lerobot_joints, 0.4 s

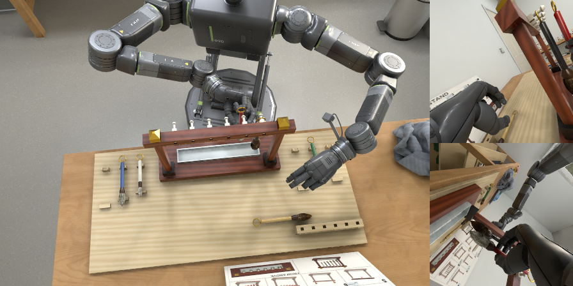R joints 121 25 -109 130 -11 -50 24, 490 101 182, 95 30 -1, -30 95 0, 7, tips 15 38 123, 22 60 124, 3 60 122, -10 40 66, -22 39 60. L joints 88 72 -65 94 128 -36 -36, 613 289 139, 36 -47 -81, -65 50 -58, 23, tips 15 -28 124, 23 -66 125, 6 -66 125, -10 -40 66, -22 -39 60. Torso joints 131. Base. Camera 957 131 1090, -40 -10 -91, -20 98 -2
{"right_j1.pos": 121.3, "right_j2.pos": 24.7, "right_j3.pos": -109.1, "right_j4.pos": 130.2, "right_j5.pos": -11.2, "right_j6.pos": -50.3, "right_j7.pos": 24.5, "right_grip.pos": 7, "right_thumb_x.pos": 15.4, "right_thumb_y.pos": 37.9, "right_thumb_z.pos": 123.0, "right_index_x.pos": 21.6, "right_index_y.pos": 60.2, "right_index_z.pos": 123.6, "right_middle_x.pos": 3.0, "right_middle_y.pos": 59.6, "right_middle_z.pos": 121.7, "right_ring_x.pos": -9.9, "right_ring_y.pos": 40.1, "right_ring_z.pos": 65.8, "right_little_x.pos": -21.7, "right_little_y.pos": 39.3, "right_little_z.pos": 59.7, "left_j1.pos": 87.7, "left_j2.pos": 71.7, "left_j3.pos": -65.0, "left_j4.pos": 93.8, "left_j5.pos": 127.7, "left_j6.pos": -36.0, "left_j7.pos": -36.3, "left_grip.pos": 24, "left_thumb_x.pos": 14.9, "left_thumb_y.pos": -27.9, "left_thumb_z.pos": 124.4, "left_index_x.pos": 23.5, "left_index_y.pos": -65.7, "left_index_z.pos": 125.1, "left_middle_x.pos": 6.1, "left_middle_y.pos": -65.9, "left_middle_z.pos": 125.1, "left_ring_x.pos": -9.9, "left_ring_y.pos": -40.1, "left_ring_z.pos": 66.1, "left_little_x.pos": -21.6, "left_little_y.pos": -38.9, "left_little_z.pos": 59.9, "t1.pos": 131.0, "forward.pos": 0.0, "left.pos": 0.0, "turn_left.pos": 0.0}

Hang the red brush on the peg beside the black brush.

{"right_j1.pos": 123.9, "right_j2.pos": 21.2, "right_j3.pos": -109.0, "right_j4.pos": 127.4, "right_j5.pos": -3.4, "right_j6.pos": -53.4, "right_j7.pos": 22.8, "right_grip.pos": 0, "right_thumb_x.pos": 16.5, "right_thumb_y.pos": 48.7, "right_thumb_z.pos": 119.1, "right_index_x.pos": 21.2, "right_index_y.pos": 54.2, "right_index_z.pos": 121.6, "right_middle_x.pos": 3.4, "right_middle_y.pos": 54.9, "right_middle_z.pos": 119.5, "right_ring_x.pos": -10.0, "right_ring_y.pos": 40.1, "right_ring_z.pos": 65.1, "right_little_x.pos": -21.4, "right_little_y.pos": 39.3, "right_little_z.pos": 60.2, "left_j1.pos": 87.7, "left_j2.pos": 71.7, "left_j3.pos": -65.0, "left_j4.pos": 93.8, "left_j5.pos": 127.6, "left_j6.pos": -36.0, "left_j7.pos": -36.2, "left_grip.pos": 23, "left_thumb_x.pos": 15.3, "left_thumb_y.pos": -28.6, "left_thumb_z.pos": 124.3, "left_index_x.pos": 23.5, "left_index_y.pos": -65.7, "left_index_z.pos": 125.1, "left_middle_x.pos": 6.1, "left_middle_y.pos": -66.0, "left_middle_z.pos": 125.0, "left_ring_x.pos": -9.2, "left_ring_y.pos": -40.0, "left_ring_z.pos": 65.7, "left_little_x.pos": -21.0, "left_little_y.pos": -39.2, "left_little_z.pos": 60.3, "t1.pos": 131.1, "forward.pos": 0.2, "left.pos": -0.1, "turn_left.pos": 0.0}
